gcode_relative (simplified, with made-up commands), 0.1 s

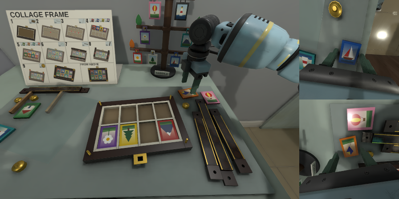R 634 -218 60, 0 0 -100, -99 -15 0, 66. L 369 432 28, -1 -1 -100, -97 24 1, 67. Base. Camera 252 -9 371, 71 -8 -70, -11 -99 0

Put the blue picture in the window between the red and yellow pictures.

T2 G91 G1 X0.0 Y0.0 Z-0.3 A0.0 B0.0 C0.0 S50.7
